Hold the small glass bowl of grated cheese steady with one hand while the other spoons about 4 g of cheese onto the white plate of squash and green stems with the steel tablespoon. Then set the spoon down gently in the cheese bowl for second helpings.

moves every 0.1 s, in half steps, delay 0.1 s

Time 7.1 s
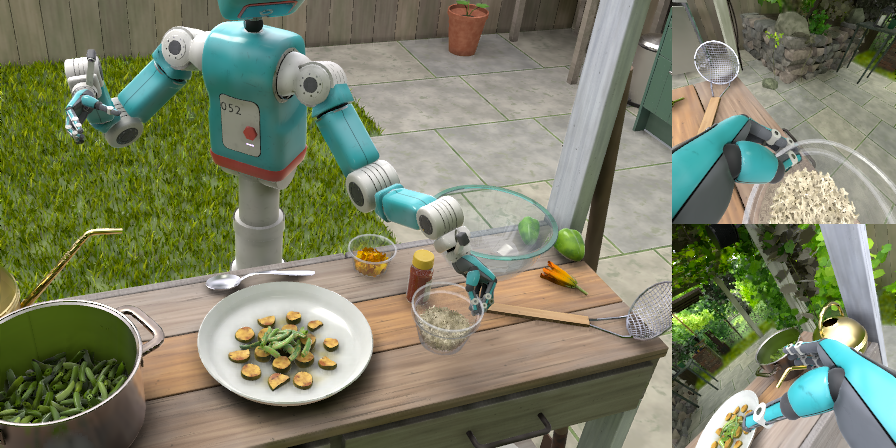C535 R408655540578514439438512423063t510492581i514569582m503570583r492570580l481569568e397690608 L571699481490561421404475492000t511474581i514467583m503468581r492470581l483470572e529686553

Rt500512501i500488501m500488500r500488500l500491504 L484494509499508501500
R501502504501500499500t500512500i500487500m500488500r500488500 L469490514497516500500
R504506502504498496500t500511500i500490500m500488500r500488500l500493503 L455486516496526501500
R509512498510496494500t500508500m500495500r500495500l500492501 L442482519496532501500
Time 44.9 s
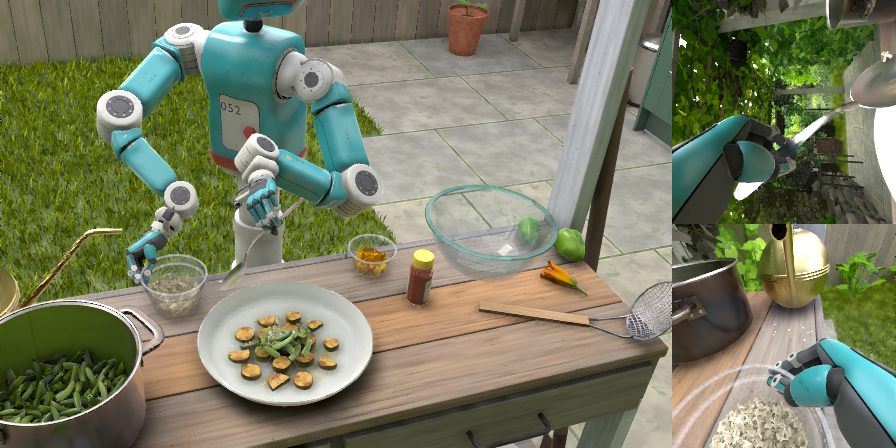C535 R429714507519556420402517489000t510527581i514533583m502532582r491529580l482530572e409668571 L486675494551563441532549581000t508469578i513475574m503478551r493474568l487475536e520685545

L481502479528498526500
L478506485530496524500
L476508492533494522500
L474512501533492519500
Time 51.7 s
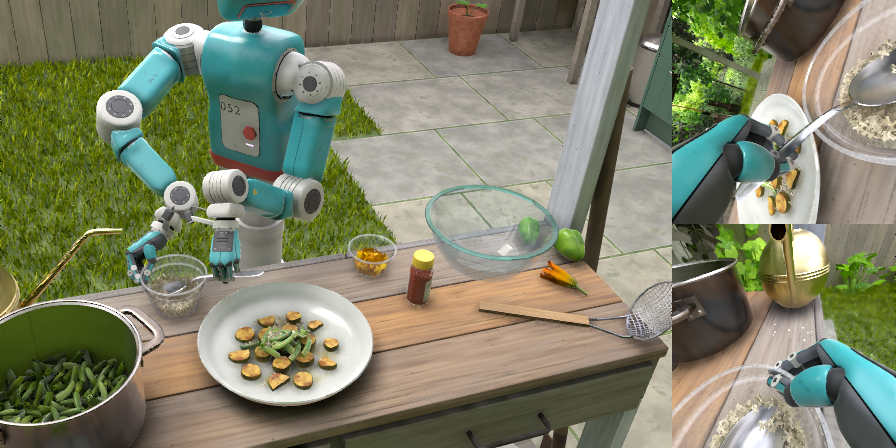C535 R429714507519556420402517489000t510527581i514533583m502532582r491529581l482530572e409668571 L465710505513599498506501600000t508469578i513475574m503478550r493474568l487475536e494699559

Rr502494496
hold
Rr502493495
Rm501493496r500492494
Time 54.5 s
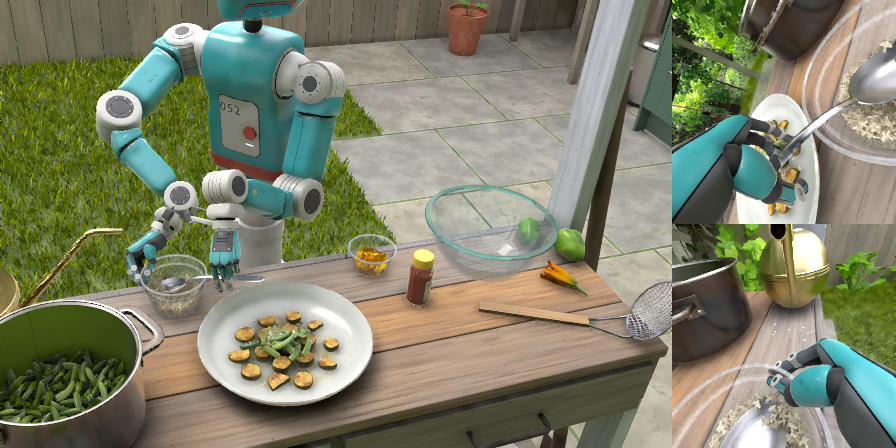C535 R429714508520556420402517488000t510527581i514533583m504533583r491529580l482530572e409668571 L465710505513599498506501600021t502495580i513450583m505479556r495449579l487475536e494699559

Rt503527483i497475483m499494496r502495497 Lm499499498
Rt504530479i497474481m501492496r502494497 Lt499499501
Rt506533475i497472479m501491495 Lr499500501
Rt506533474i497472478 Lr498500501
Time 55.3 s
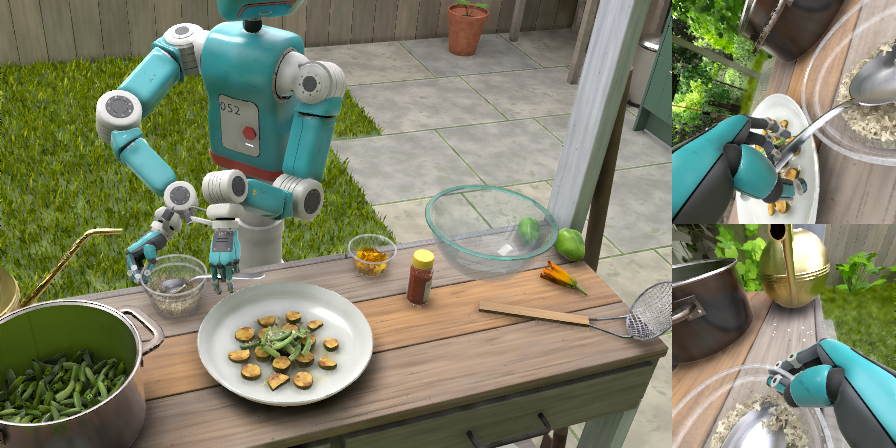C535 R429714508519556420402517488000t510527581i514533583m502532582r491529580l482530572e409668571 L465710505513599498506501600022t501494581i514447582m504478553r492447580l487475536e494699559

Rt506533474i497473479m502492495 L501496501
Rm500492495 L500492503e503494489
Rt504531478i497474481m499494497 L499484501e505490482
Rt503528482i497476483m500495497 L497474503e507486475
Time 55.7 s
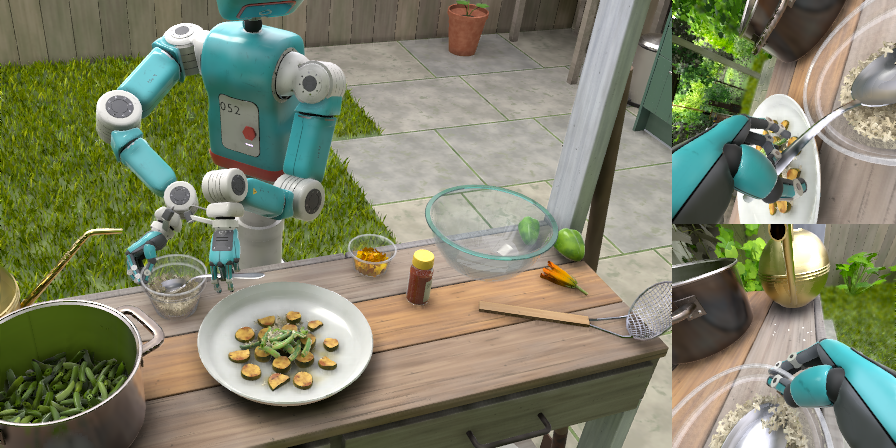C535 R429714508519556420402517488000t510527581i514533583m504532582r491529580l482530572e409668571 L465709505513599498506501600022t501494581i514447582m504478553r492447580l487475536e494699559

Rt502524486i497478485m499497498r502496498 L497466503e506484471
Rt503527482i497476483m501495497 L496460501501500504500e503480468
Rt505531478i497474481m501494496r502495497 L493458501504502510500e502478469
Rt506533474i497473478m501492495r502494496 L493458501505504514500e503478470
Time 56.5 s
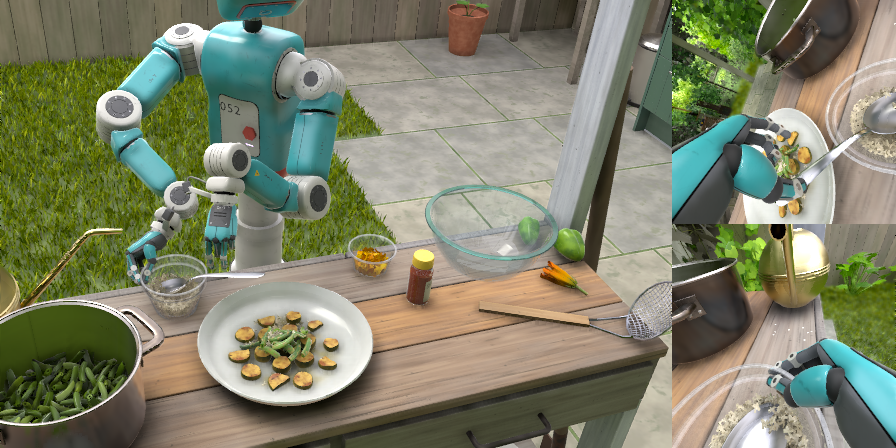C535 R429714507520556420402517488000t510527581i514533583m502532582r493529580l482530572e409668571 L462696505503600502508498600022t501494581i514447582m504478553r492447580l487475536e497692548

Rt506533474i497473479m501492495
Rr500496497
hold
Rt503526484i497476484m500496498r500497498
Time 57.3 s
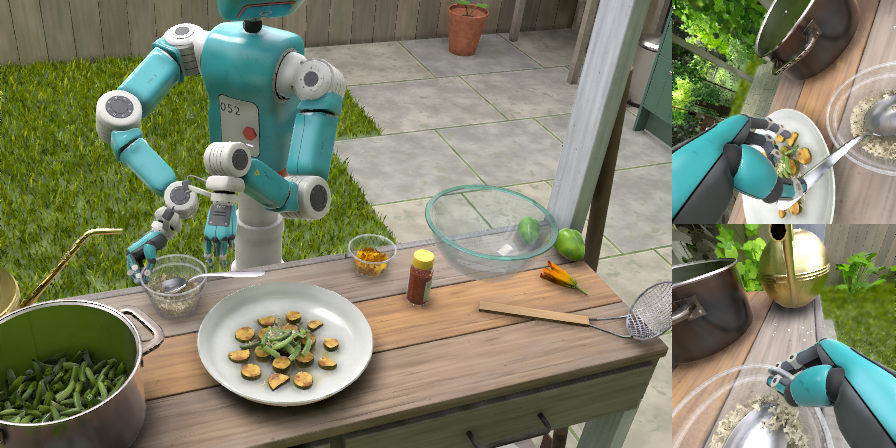C535 R429714508519556420402517489000t510527581i514533583m503533583r492530580l482530572e409668571 L462696504502600503508497600022t501494581i514447582m504478553r492447580l487475536e497692548

Rt505531477i497473480m501492495
Rt506533474i497472479
Rm502491495
hold
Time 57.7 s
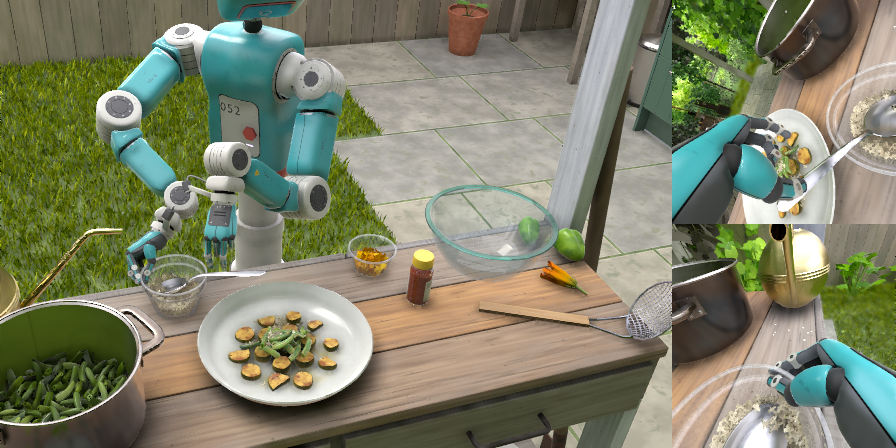C535 R429714507520556420402517488000t510527581i514533583m501532582r492529580l482530572e409668571 L462696504502600503508497600022t501494581i514447582m504478553r492447580l487475536e497692548

Ri497472478
Rm501492495
hold
hold
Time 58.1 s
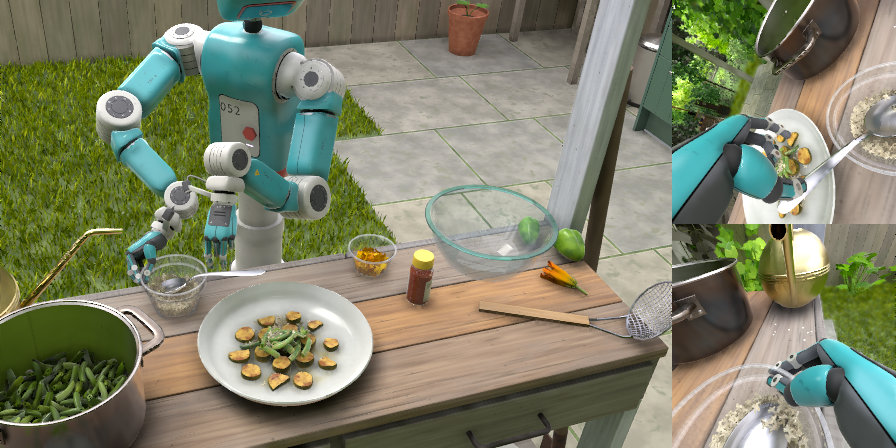C535 R429714507519556420402517489000t510527581i514533583m503532583r492529580l482530572e409668571 L462696504502600503508497600022t501494581i514447582m504478553r492447580l487475536e497692548

hold
hold
hold
hold
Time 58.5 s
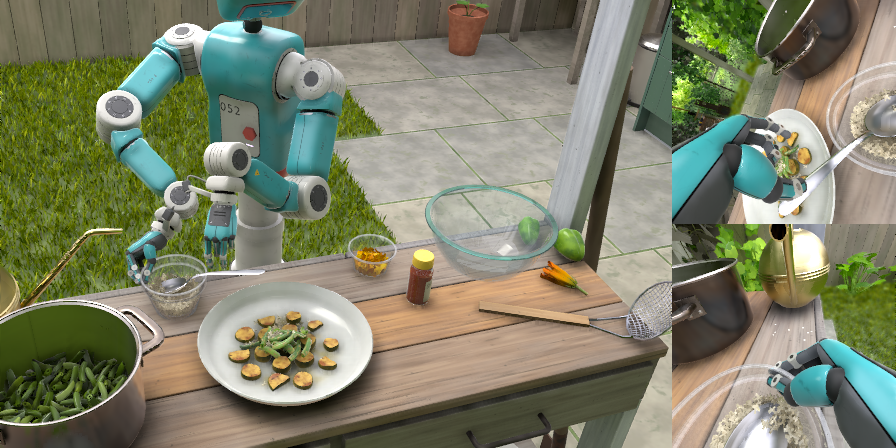C535 R429714507519556420402517489000t510527581i514533583m502532582r492529580l482530572e409668571 L462696504502600503508497600022t501494581i514447582m504478553r492447580l487475536e497692548

hold
hold
hold
hold
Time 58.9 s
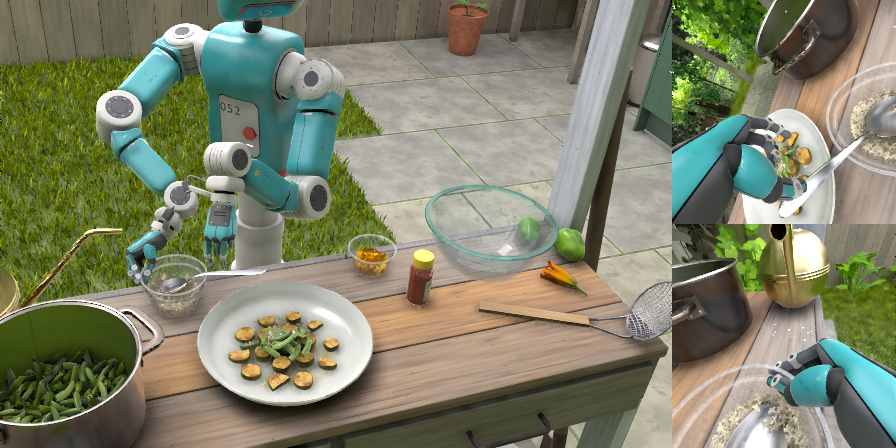C535 R429714507519556420402517489000t510527581i514533583m502532582r492529580l482530572e409668571 L462696504502600503508497600022t501494581i514447582m504478553r492447580l487475536e497692548

Rm502492495r501497499
hold
hold
hold
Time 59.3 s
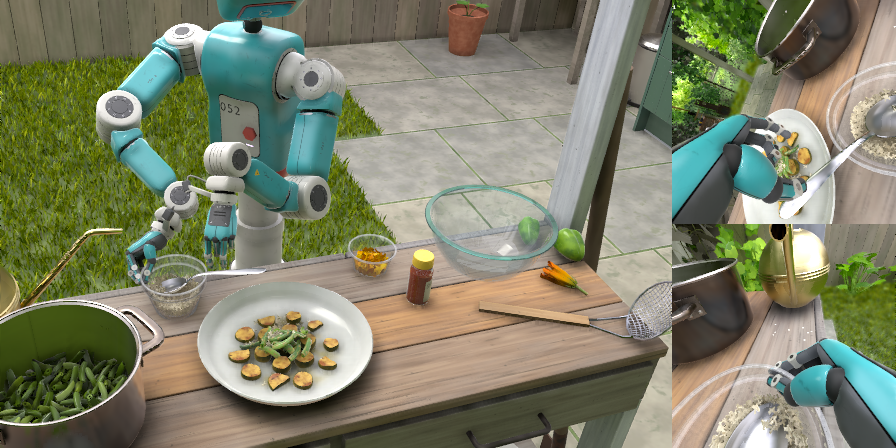C535 R429714507519556420402517489000t510527581i514533583m502532582r492529580l482530572e409668571 L462696504502600503508497600022t501494581i514447582m504478553r492447580l487475536e497692548

hold
hold
Rm502491494
hold
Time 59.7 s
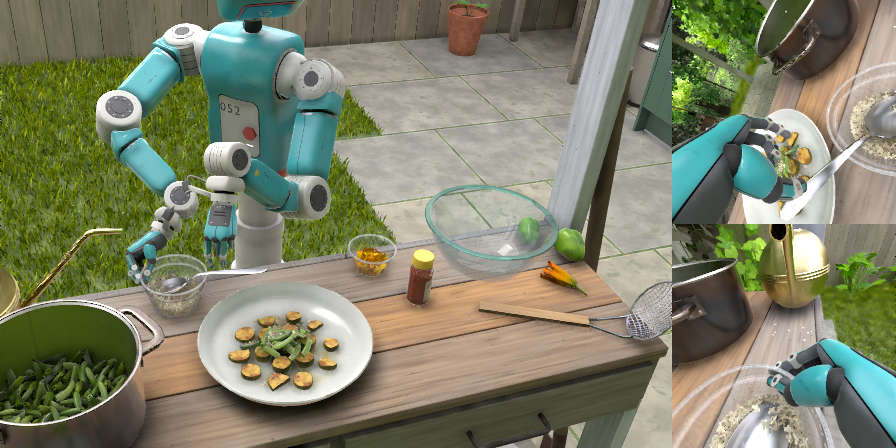C535 R429714507519556420402517489000t510527581i514533583m502532582r492529580l482530572e409668571 L462696504502600503508497600022t501494581i514447582m504478553r492447580l487475536e497692548

hold
Rt505533474m501492495
hold
hold
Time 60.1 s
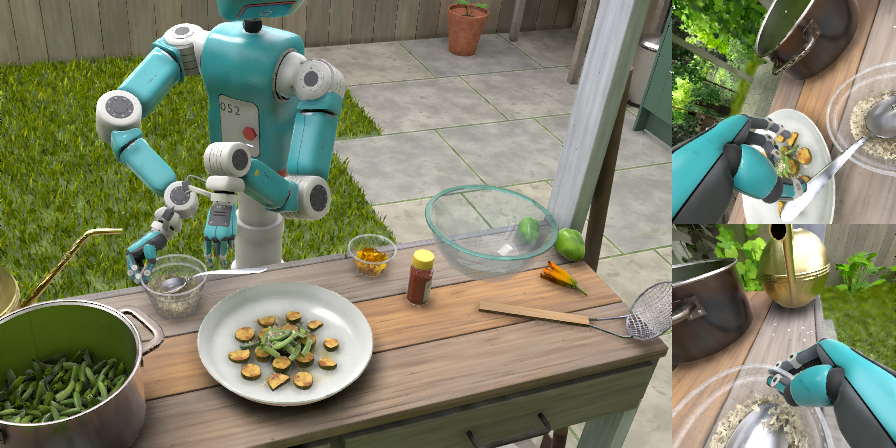C535 R429714507519556420402517489000t510527581i514533583m503532582r492529580l482530572e409668571 L462696504502600503508497600022t501494581i514447582m504478553r492447580l487475536e497692548

hold
hold
hold
hold
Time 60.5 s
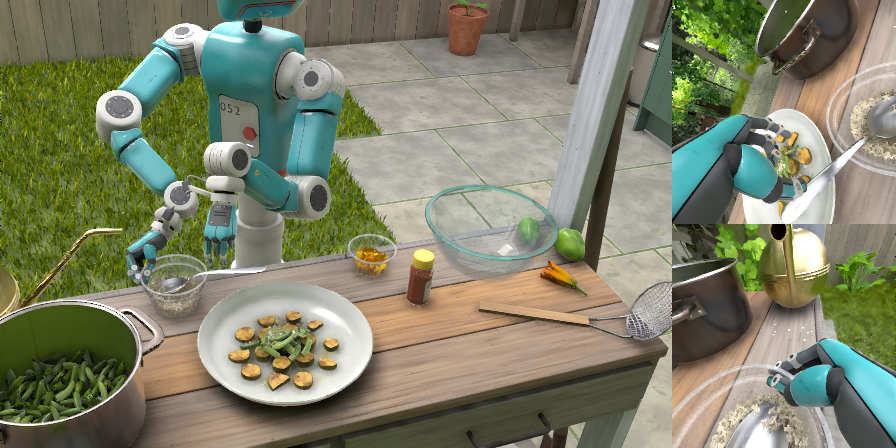C535 R429714507519556420402517489000t510527581i514533583m503532582r492529580l482530572e409668571 L462696504502600503508497600022t501494581i514447582m504478553r492447580l487475536e497692548

hold
hold
hold
hold
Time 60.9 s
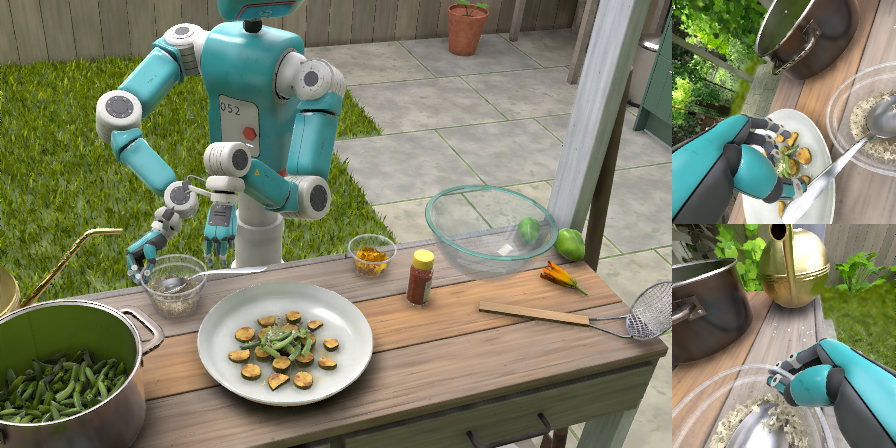C535 R429714507519556420402517489000t510527581i514533583m503532582r492529580l482530572e409668571 L462696504502600503508497600022t501494581i514447582m504478553r492447580l487475536e497692548

hold
hold
hold
hold
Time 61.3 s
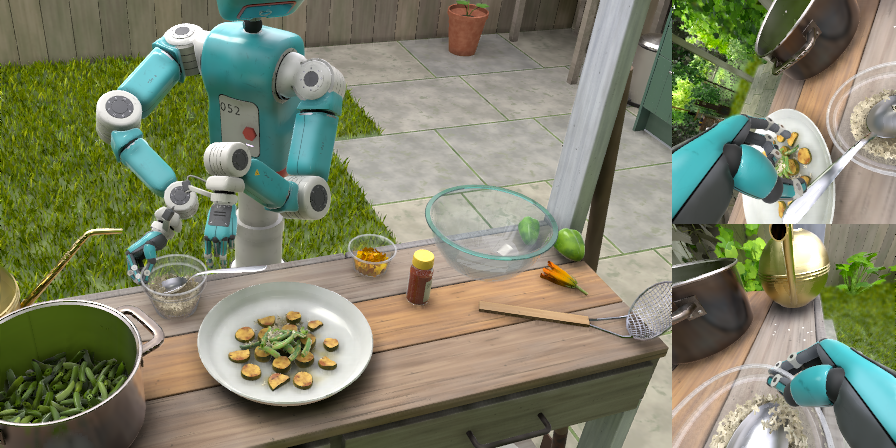C535 R429714507519556420402517489000t510527581i514533583m503532582r492529580l482530572e409668571 L462696504502600503508497600022t501494581i514447582m504478553r492447580l487475536e497692548

hold
Lt501502501i500497501m500499505r500499500
Lt504507501i500491501m499491517r500496501l500502506
Lt507511500i500487500m499475527r500491501l500500522
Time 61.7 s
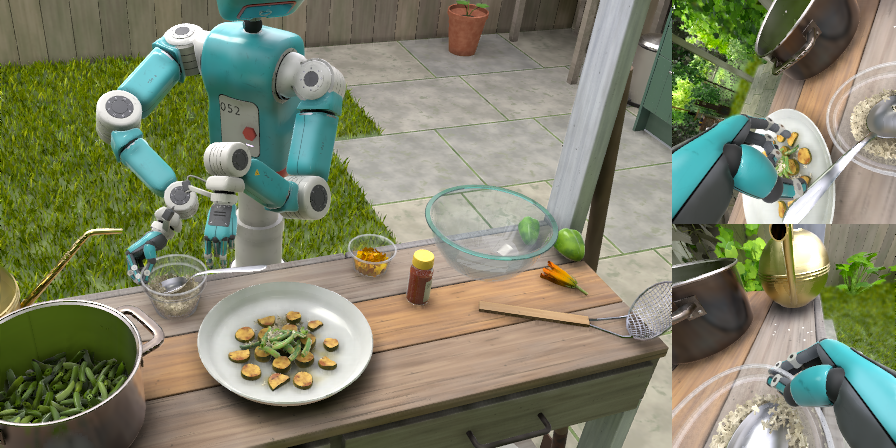C535 R429714507519556420402517489000t510527581i514533583m503532582r492529580l482530572e409668571 L462696504502600503508497600024t502495581i514445583m504477555r492447580l487475536e497692548

Lt508512500i500488499m498457525r500486500l498481535
Li500492499m498466514l495460528
Lm501475503r500491499l495458513
Lm501489499l497473499
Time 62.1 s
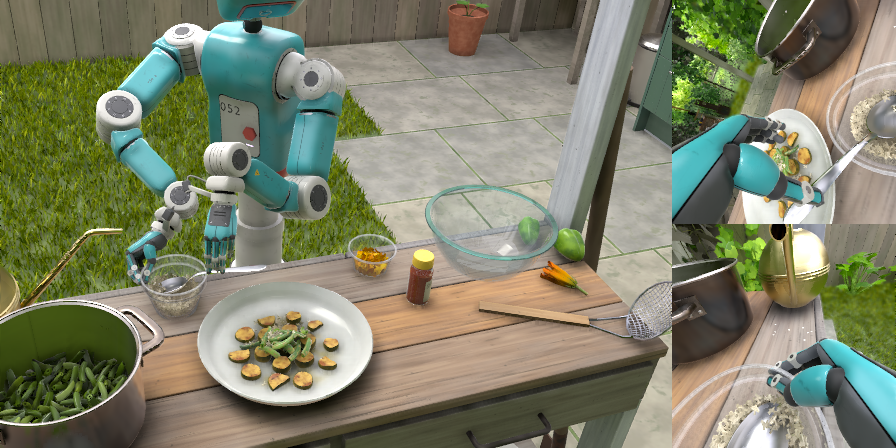C535 R429714507519556420402517489000t510527581i514533583m503532582r492529580l482530572e409668571 L462696504502600503508497600063t510507581i514431582m502439583r492433581l484452573e497692548

Ll499488496
Ll500494497
hold
Rt503527483i497478486m500494497r501498499 L500498503500500503500t500493501i500504501m500506500r500506500l500505502
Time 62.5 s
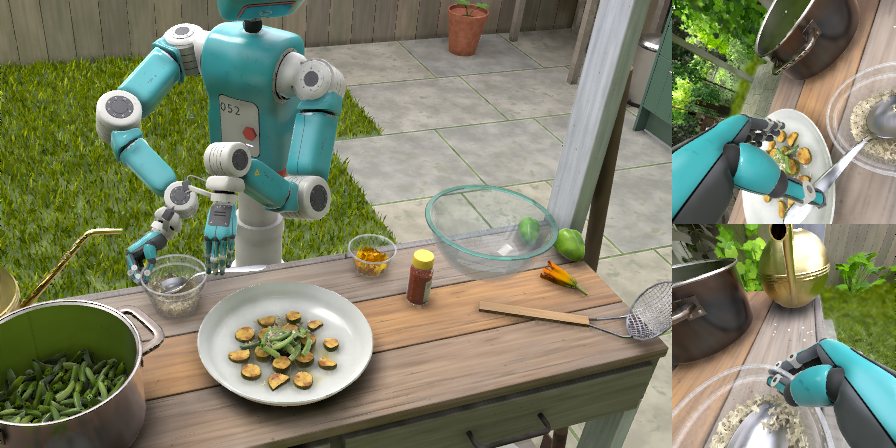C535 R429714507519556420402517489000t510527581i514533583m503532582r492529580l482530572e409668571 L462696504502600503508497600063t510508581i514431582m503431583r492430580l482432568e497692548

Rt501510496i499492497m500498499r500499500 L496500498501500504500t500485501i500512501m500512500r500512500l500509504
Rt500499500i500501500m500501500r500501500l500501500 L488502492504502507500i500512500m500512500
Rt500497500i500503500m501503500r500503500l498505501 L480504483506504516500t500489500i500510500m500512500r500511500l500509502
Rt500495500i500505500m500505500r500505500l499505501 L474506477507504523500t500496499i500507499m500505500r500504500l500507501e492488491
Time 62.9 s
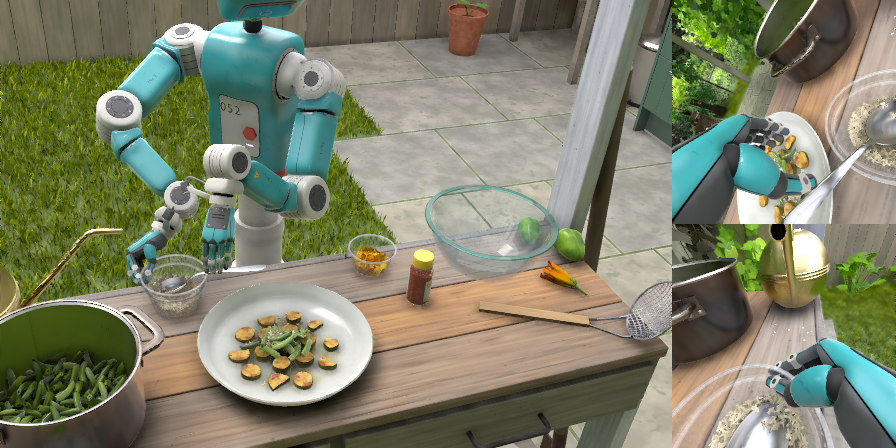C535 R429714508519556420402517489000t511525582i514534583m502533583r491530580l483530572e409668571 L460696503498600505509496599043t510495582i514442583m503442583r492441580l482440571e496691548

Rt499483500i500518499m500519500r500522501l498521501 L472506477511504528500t500496500m500505500r500505500e497486487
Rt499480500i500522498m501515500r499517500l499520500 L473506481511506530500t500489499i500504500m500501500r500504500e496488490
R501492504t499485500i500517498m501513500r500513500l500518499 L474506486512506532500t500499500i500501500e498492491
R500482506t500496500i500506499r501507499l500510498 L474506489512506532500t500489498i500506499m500503499e500492492
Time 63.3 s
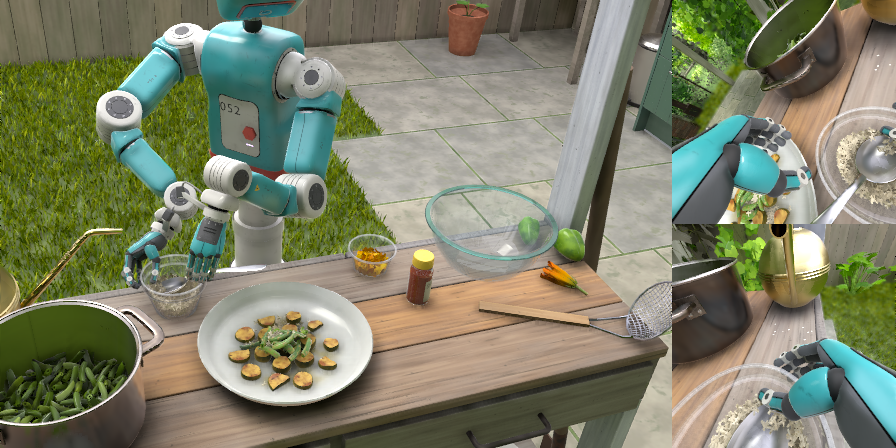C535 R429714507520556420402517489030t510510582i514551583m502548583r491547581l482546574e409668571 L454698498478597513514490598030t510487582i514448583m503447583r492447581l482446572e495689546

R498470510t500502500i500499500l500505498 L475506493512506532500t500504500i499500500m500501500e498494494
R498460515l499504498 L475508496511508530500i500499500e494498500
R498458528r500501500l500503498e479468503 L473512497511508530500e496498498
R495462542l499503498e474462507 L473512500511508530500e500496497
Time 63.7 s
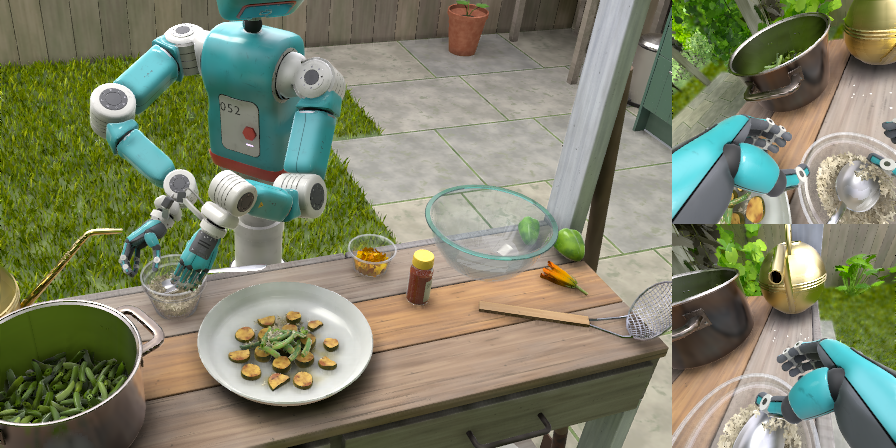C535 R429707509520556420402517488033t510509582i514552582m503552583r492553580l482551574e406664571 L448700496457587523522485596030t510488582i514449583m503448583r492448581l482446572e495689545

R492468558e469468514 L474512501512506532500e499498499
R493474568 L473514503512506532500e496498498
R492478569 L474516504510508529500e497496497
R492478563l500501500 L477512504508506525500e495494497
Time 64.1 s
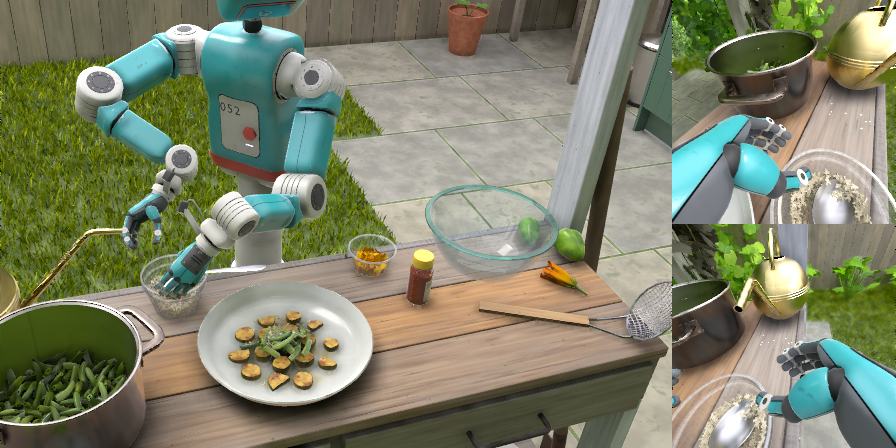C535 R427701521519556420402517488032t510509582i514552582m503552583r492553581l482553572e400658574 L441702496440573533531483594032t510490582i514448583m503448583r492448581l482446572e495689545

R496484547 L484508503506504519500e493496495
R498490528 L491504505505502512500e496496496
R499496514 L497502503
L500500503
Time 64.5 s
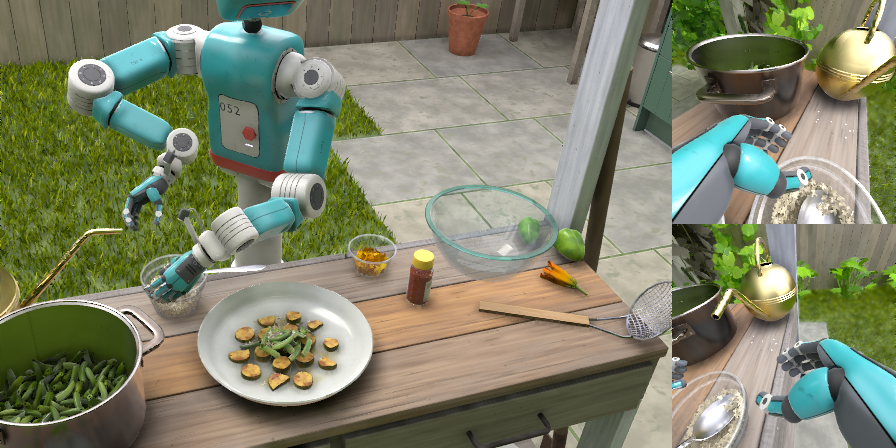C535 R426698530520556420402517488032t510509582i514552582m503552583r492553581l482554572e395656577 L438704496433564538535482592032t510490582i514448583m503448583r492448581l482446572e495689545

hold
hold
hold
hold
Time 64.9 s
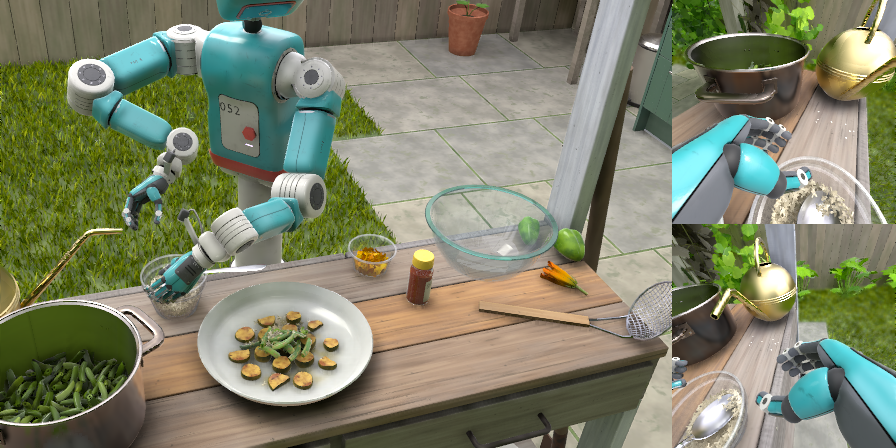C535 R426698530519556420402517489032t510509582i514552582m503552583r492553581l482554572e395656578 L438704496433564538535482592032t510490582i514448583m503448583r492448581l482446572e495689545

R501500501 L504498504
hold
R503498503 L501498504
R503498503
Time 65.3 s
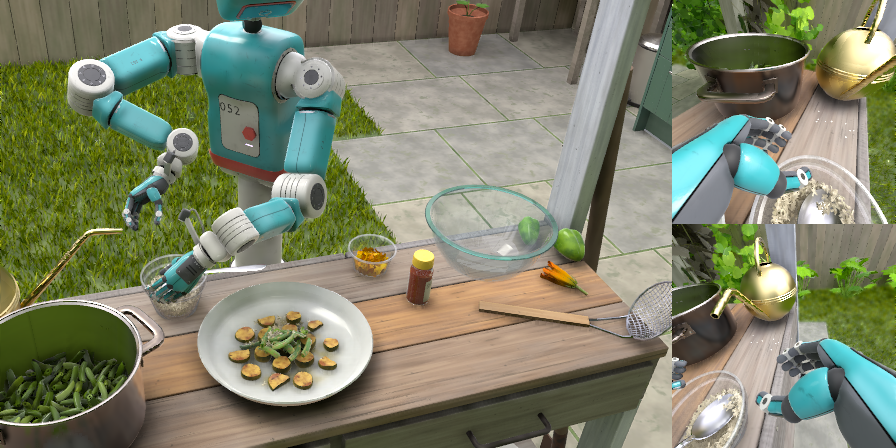C535 R426698530519556420402517489032t510509582i514552582m503552583r492553581l482554572e395656578 L438704496433564538535482592032t510490582i514448583m503448583r492448581l482446572e496689545

hold
hold
hold
hold
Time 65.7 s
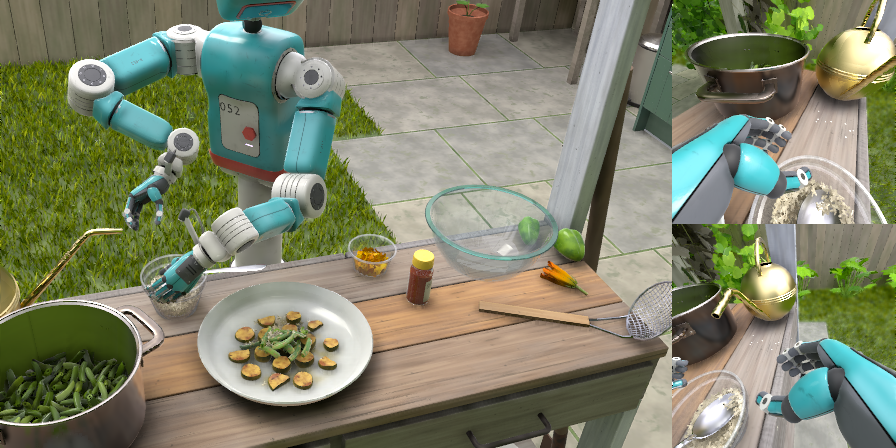C535 R427698530520556420402517488032t510509582i514552582m503552583r492553581l482554572e396656577 L438704496433564538535482592032t510490582i514448583m503448583r492448581l482446572e495689545

hold
hold
hold
hold
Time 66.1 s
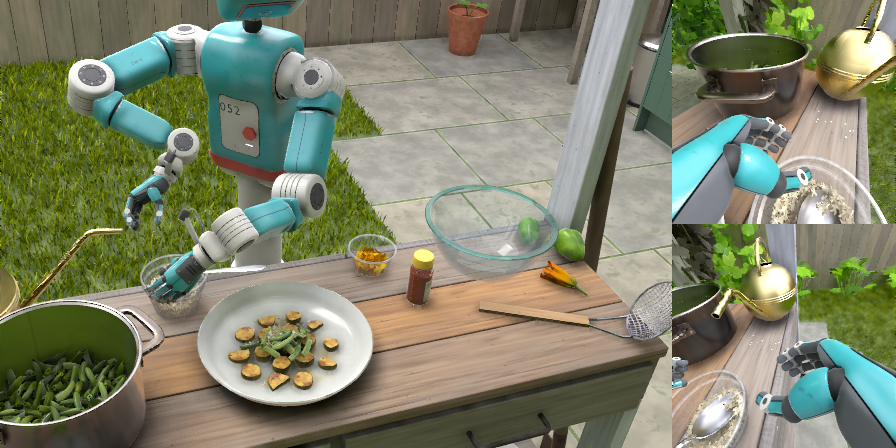C535 R427698530520556420402517488032t510509582i514552582m503552583r492553581l482554572e396656577 L438704496433564538535482592032t510490582i514448583m503448583r492448581l482446572e495689545

hold
hold
hold
hold
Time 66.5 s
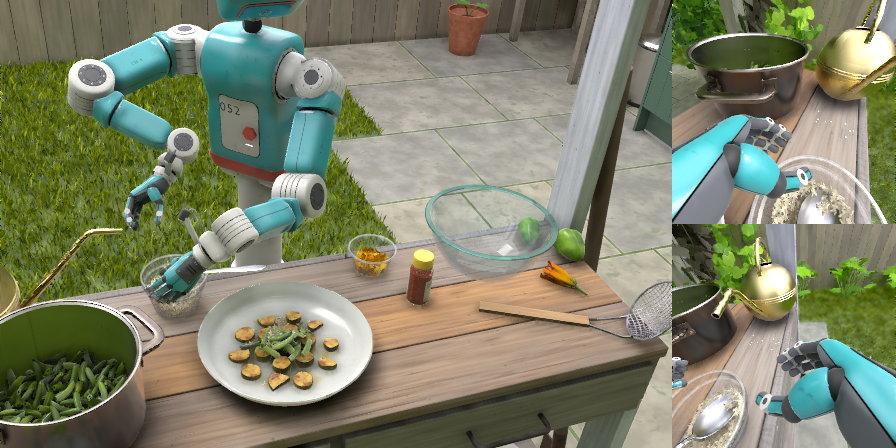C535 R427698530520556420402517488032t510509582i514552582m503552583r492553581l482554572e396656577 L438704496433564538535482592032t510490582i514448583m503448583r492448581l482446572e495689545

hold
hold
hold
hold
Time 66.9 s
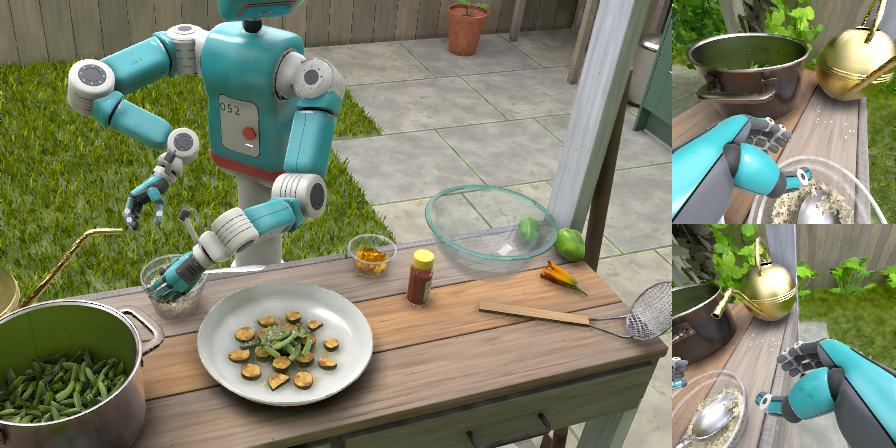C535 R427698530520556420402517488032t510509582i514552582m503552583r492553581l482554572e396656577 L438704496433564538535482592032t510490582i514448583m503448583r492448581l482446572e495689545

hold
hold
hold
hold
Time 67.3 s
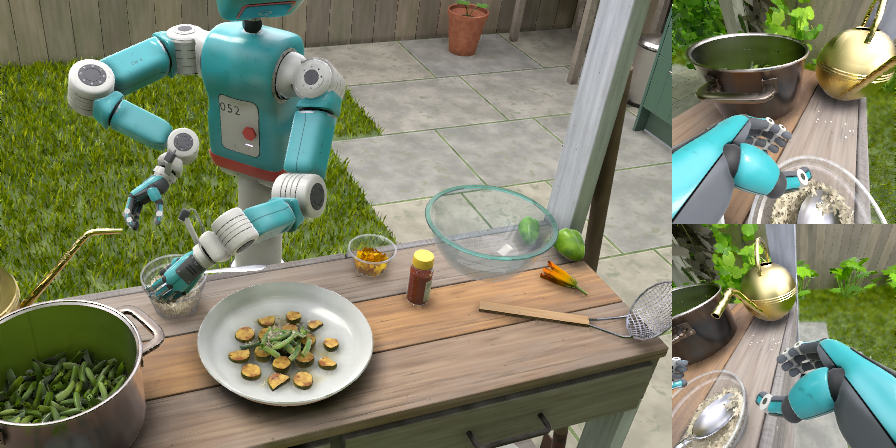C535 R427698530520556420402517488032t510509582i514552582m503552583r492553581l482554572e396656577 L438704496433564538535482592032t510490582i514448583m503448583r492448581l482446572e495689545

Lt500499500i500501500m500501500r500502500l500501500
L501506504t500495500i500505500m500505500r500505500l500504500
L501516504r500505500l500504500
L501526504i500505500m500505500r500506500l500504500
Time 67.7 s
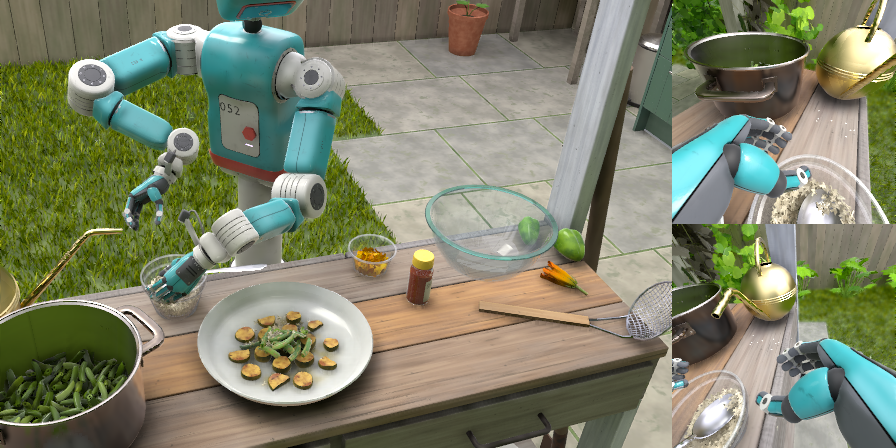C535 R427698530519556420402517488032t510509582i514552582m503552583r492553581l482554572e396656577 L438705496433564538535482592027t510488582i514451583m503451583r492451581l482448572e495689545

L502534506t500496500i500504500m500505500r500506500l500505500
L502534506i500504500m500505500r500506500l500505500e503498497
L501528504t500497500i500504500m500505500r500506500l500505500e503496495
L503518503t500497500i500504500m500505500r500506500l500505500
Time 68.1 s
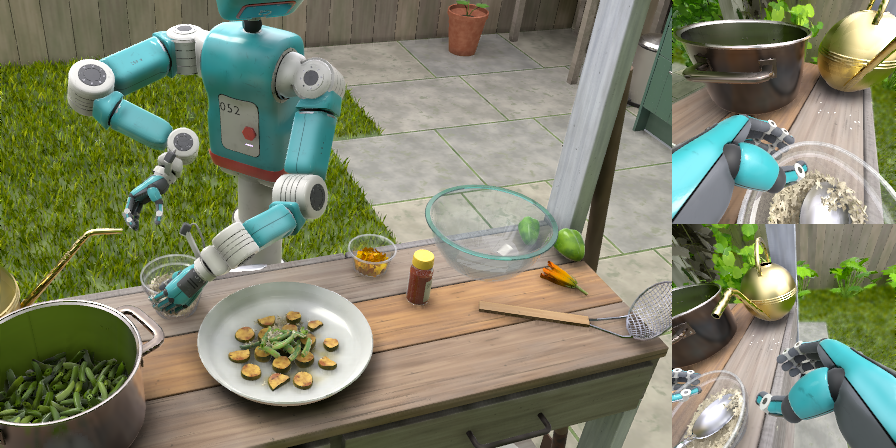C535 R427698530520556420402517488032t510509582i514552582m503552583r492553581l482554572e396656577 L438712496433564538535482592017t510483582i514456583m503457583r492458581l482454572e496690546

Lt500496500i500504500m500505500r500506500l500505500
Li500504500m500505500r500506500l500506500
Lt500496500i500505500m500505500r500506500l500506500
Lt500496500i500505500m500505500l500506500
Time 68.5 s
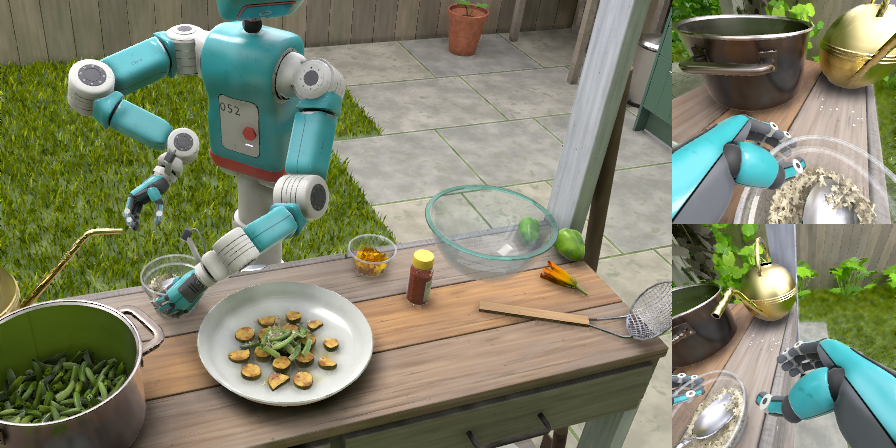C535 R427698530519556420402517488032t510509582i514552582m503552583r492553581l482554572e395656577 L438714496433564538535482592008t510480582i514460583m503463583r492465581l481460572e496690546

Lt500496500i500503500m500505500l500505500
Lt500496500i500499500
Lt500495500
Lt501488496i499509497m500503498r500503500l501504500
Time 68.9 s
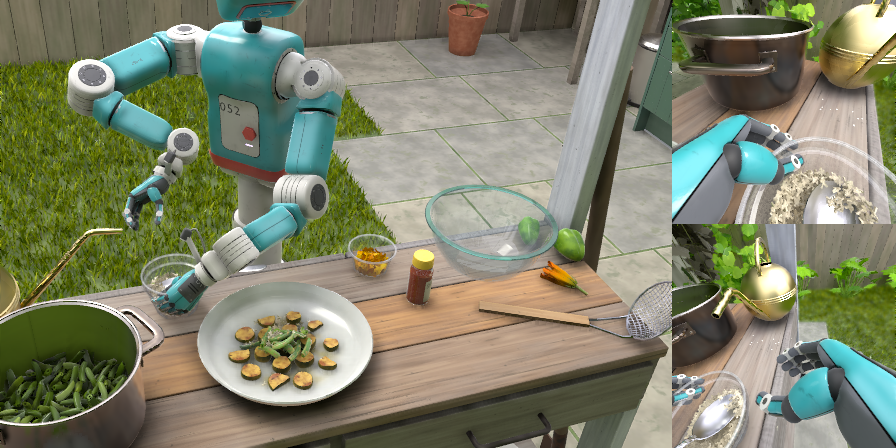C535 R427698530519556420402517489032t510509582i514552582m503552583r492553581l482554572e395656577 L438714496433564538535482592002t510477582i514462583m503467583r492468581l481466572e496690546

Lt502480490i499514495m500506496
Li499514494
Lt502478487i498514493m501507495
Lt501476485i496516492m502508495r502505497
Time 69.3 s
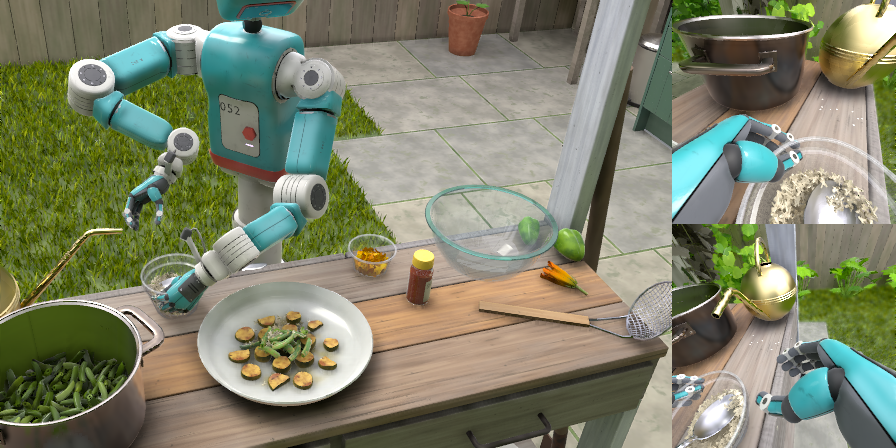C535 R427698530520556420402517488032t510509582i514552582m503552583r492553581l482554572e396656577 L438714496433564538535482592000t512473581i515464583m501468582r491470581l482469572e496690546

Lt502474483i499517491
Lt502474482i498519490m501509495r502506497
Lt502473481i498519489r501504497
Lt503470477i498522487m501510493
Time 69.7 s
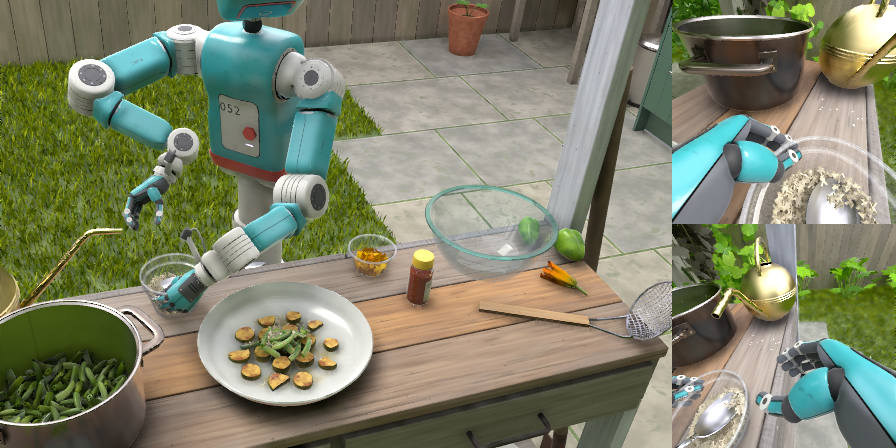C535 R427698530519556420402517489032t510509582i514552582m503552583r492553581l482554572e395656577 L438714496433564538535482592000t512472581i514465583m503469582r493471580l482470572e496690546

Lt504468473i498523485m501511493r500504497
Lt504467471i498524484m502512492
hold
Lm501512492
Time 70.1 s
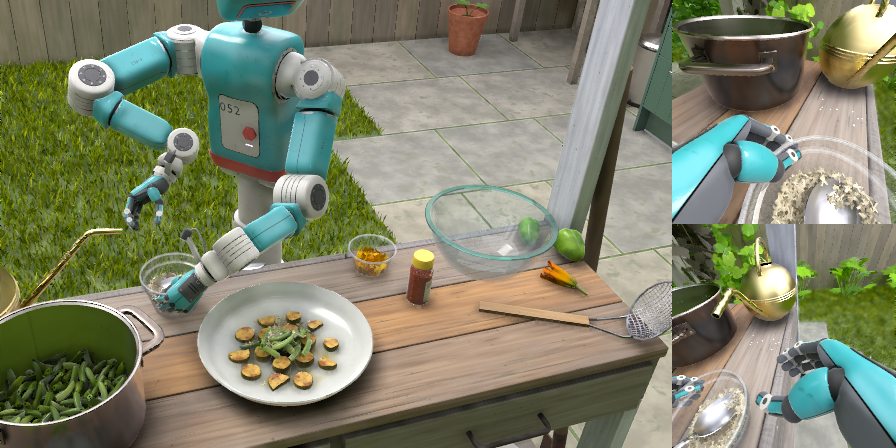C535 R427698530520556420402517489032t510509582i514552582m503552583r492553581l482554572e395656577 L438714496433564538535483592000t512472581i514465583m503469582r493471580l482470572e496690546

Lt504468472
hold
hold
hold
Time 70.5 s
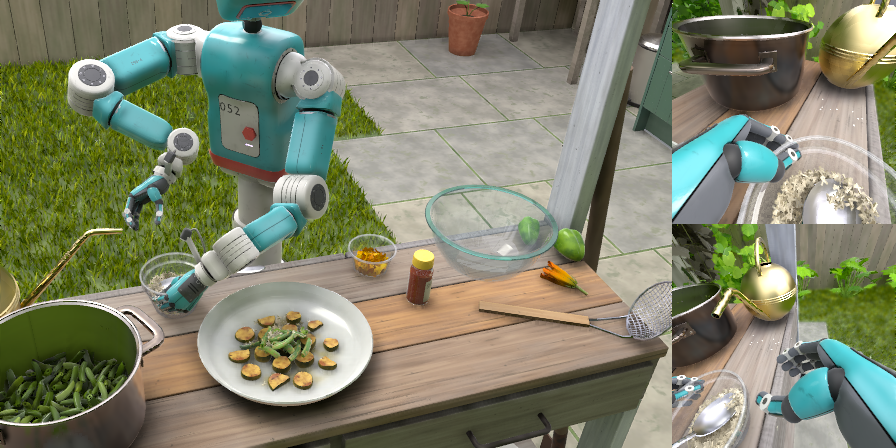C535 R427698530520556420402517488032t510509582i514552582m503552583r492553581l482554572e395656577 L438714496433564538535483592000t512472581i514465583m503469582r493471580l482470572e496690546

hold
hold
hold
hold
